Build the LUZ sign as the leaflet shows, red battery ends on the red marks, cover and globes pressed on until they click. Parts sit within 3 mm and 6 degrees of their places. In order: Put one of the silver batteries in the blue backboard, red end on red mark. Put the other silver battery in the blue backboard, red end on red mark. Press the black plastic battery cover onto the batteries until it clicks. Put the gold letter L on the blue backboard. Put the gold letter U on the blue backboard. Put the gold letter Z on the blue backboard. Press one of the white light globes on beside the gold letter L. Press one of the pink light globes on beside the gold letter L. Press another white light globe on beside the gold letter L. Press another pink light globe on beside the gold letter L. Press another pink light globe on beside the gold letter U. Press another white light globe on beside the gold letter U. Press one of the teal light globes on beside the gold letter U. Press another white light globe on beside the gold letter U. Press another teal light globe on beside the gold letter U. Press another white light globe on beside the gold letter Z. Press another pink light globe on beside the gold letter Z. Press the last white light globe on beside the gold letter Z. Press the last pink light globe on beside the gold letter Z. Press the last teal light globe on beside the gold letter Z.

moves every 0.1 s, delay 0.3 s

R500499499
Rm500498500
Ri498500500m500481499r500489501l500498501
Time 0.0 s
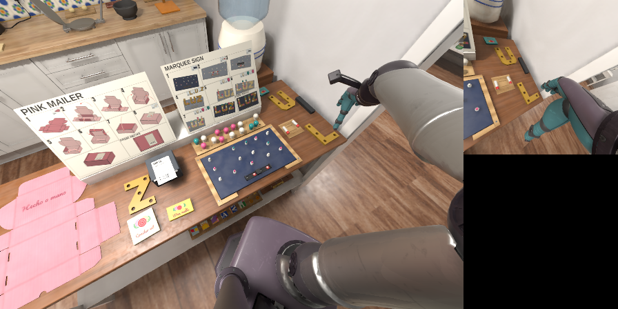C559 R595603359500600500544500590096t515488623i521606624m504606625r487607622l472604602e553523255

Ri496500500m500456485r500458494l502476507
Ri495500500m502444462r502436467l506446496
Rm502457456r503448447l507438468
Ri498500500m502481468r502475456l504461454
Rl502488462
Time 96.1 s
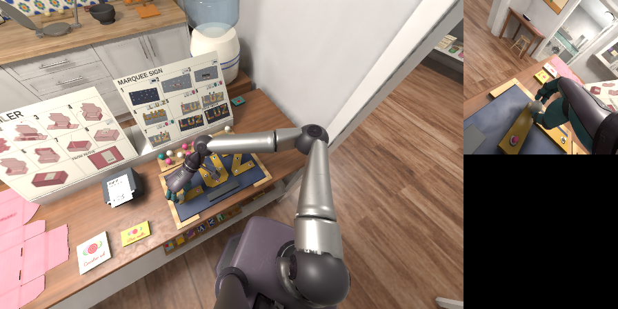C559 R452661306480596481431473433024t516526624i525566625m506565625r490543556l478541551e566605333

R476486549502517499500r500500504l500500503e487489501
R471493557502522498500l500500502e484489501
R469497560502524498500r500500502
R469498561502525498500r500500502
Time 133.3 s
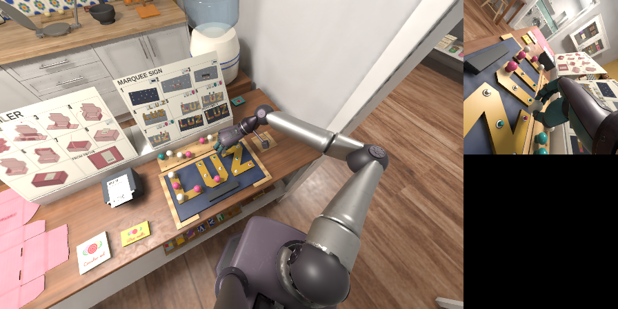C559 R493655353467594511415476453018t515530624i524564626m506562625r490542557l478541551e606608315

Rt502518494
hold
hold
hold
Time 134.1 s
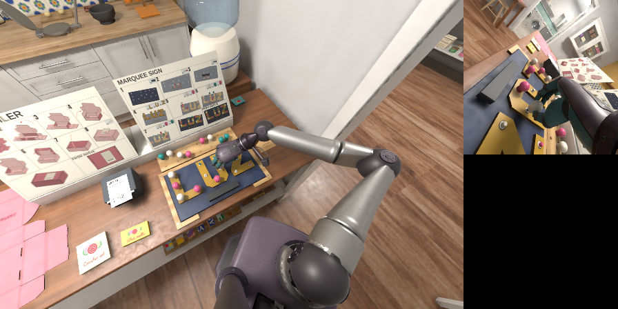C559 R492657339466593511415474453018t515529624i524564626m507562625r490543555l478542551e610607311

R497508500
R500509499
R501512499
R501514499t503519494
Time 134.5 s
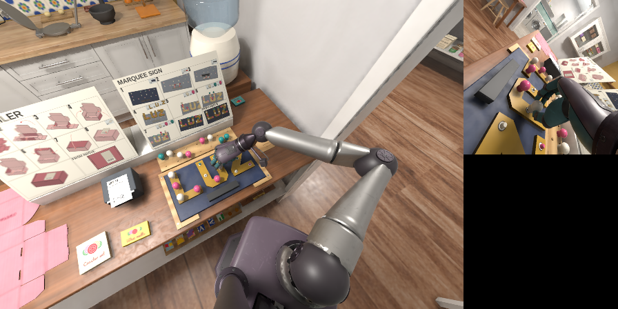C559 R490659339466593510416474453018t515529624i524564626m507562625r490543555l478542551e609608312

R501514499t504520493i497488496
R501512499t504522493i497486496m499490496
R500506499t503525491m499489495
R500500499t503525491i498485495m499488495
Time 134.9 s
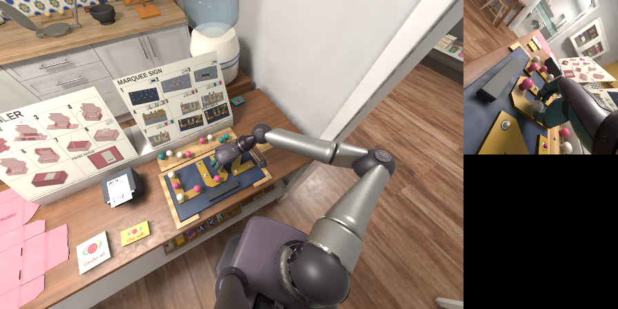C559 R490662340465593511416474453018t515530624i524564626m507562625r490543555l478542551e609609313

R500497499
R500495499
hold
R500496499
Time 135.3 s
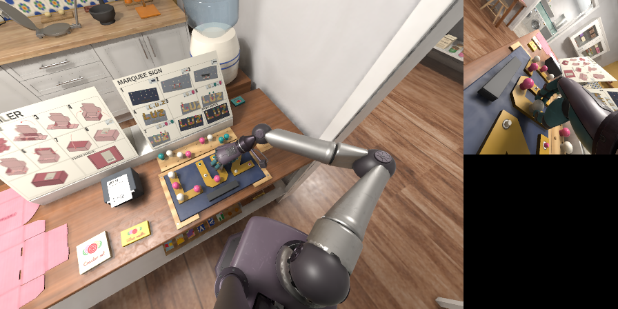C559 R490662340465593511416474453018t514530624i525564626m505562624r490543555l478542551e609609312

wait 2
R500498499t501514496i498493498m500495498
R500499499t499500500i499500500m500501500
Rt500498500i500502500m500503500
Rt500496500i500504500m500504500
Rt500495499i500507499m500507500r500499502l500499501
R501499500t500495500m500506501r500496504l501497503
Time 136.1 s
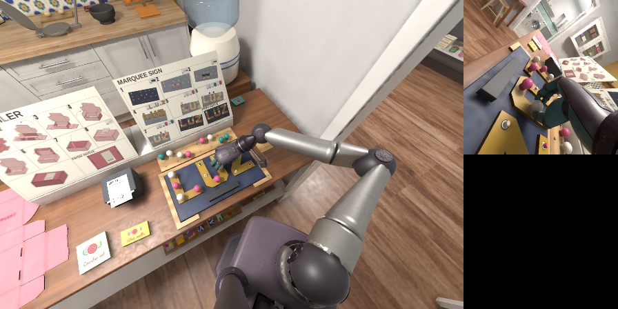C559 R490661339466593510416474453019t515528624i525564626m505561624r490543555l478542551e609608312

R501492508499504499500t500498500i499503500m501505501r500499505l501498505e499499501
R500484518498508498500r500499503e496490503
R500483529496514497500r500500506l500500503e493482505
R499487536495519497500i500499500l500501503
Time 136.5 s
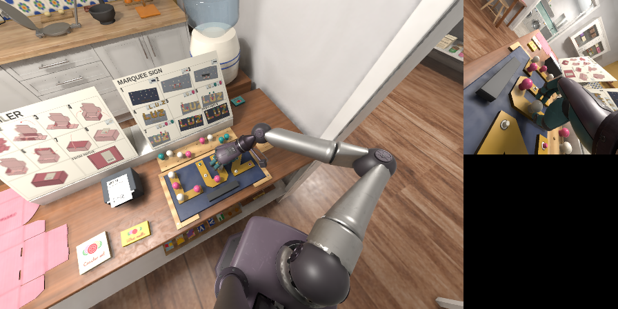C559 R490661340466593510415474453031t514523624i525570625m505568624r490542557l478540552e609608312

R500492540493522496500r500499505l500500503
R500496541493524497500r500500502
R500497540492524497500
R500498540492524498500l500500501
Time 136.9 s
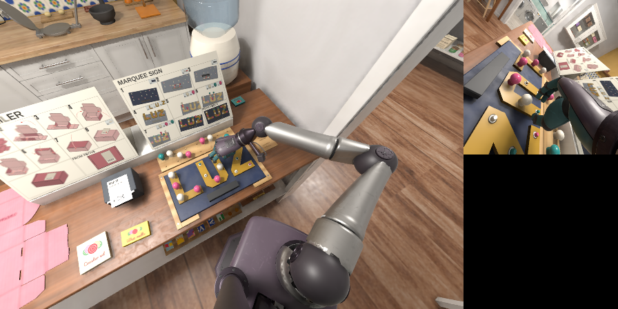C559 R490657348470595511410475465033t515523624i524571626m506570625r490540564l479539557e607604314

R500497540492524498500
R500498541492524498500
R500498541493523499500
R500498539494521500500
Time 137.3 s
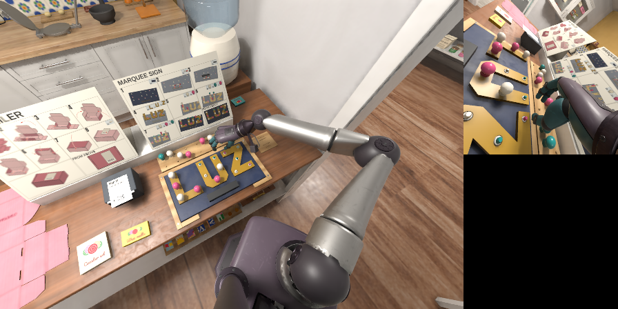C559 R490657361476597509403477493032t515523624i524570626m506570625r490540566l478539559e603596316

R501498528496514500500
R501498515
hold
hold
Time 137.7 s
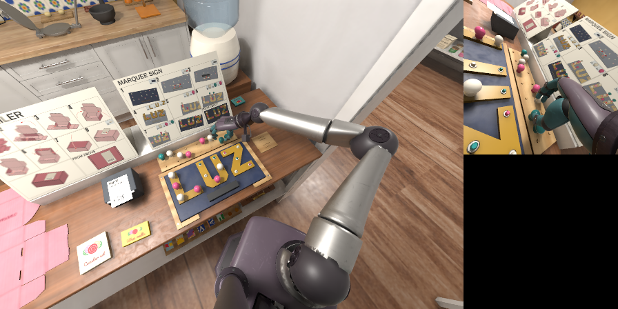C559 R490656375479598506404479520032t515523624i524570626m506570625r490540566l478539559e597590318

hold
R501511498
R501522498e502517503
R501529498
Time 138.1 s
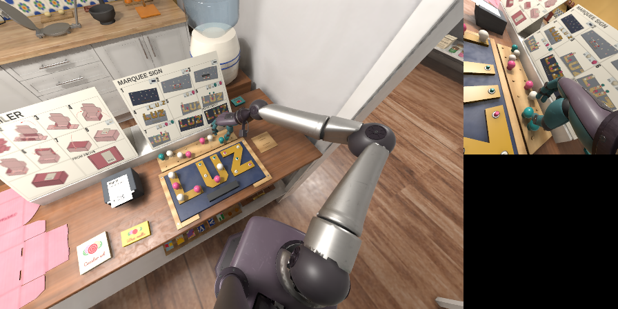C559 R491656379480598505406479527032t515523624i524570626m506570625r490540566l478539559e595588319

R501527499
R501517499
hold
hold
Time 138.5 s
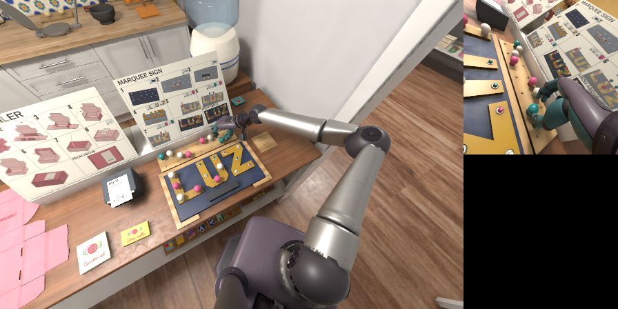C559 R491663379480598505406479526032t515523624i524570626m506570625r490540566l478539559e595592320

R500500498
hold
hold
Rt500505500i500494500m500495500
hold
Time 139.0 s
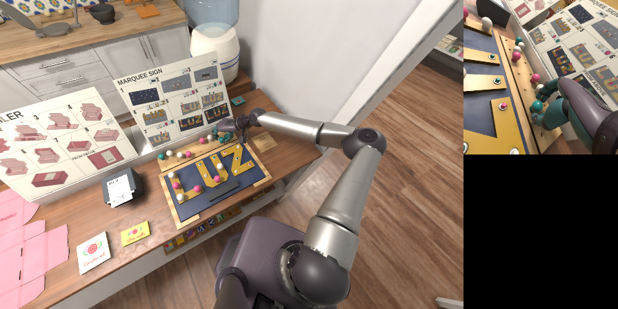C559 R491666379480598506406479526032t515523624i524570626m506570625r490540566l478539559e595595321

Ri500494500m500495500
Rt500504500i500494500m500495500
Rt500499500i500499500m500495500
Rt501500500i499498500m500499500
Rt501511497i499494498m500496498r500500499l501500499
